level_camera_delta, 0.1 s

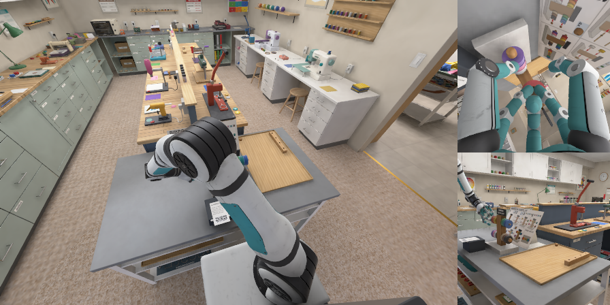R -130 648 522, 62 60 51, 49 -80 35, 38, tips 0 -53 147, 50 -17 147, 6 4 147, 13 -17 94, -6 -4 146. Base. Camera 843, 0 71 70, 100 0 0

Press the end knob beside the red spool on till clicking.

R506500502500500500501t500499500i500500500m497505499r500500500l498505501 B500500500
